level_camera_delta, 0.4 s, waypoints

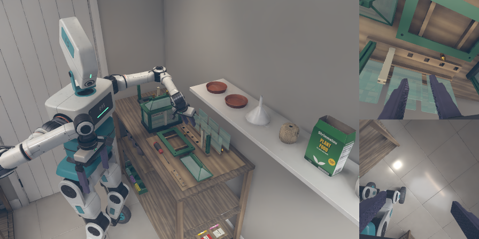R -332 817 797, 0 100 0, -32 0 -95, 128. L 64 974 1400, 29 88 38, -84 4 54, 42. Base. Camera 1159, 0 56 83, 100 0 0

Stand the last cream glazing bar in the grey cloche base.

R500500500 L559515456509557498500 B500500500
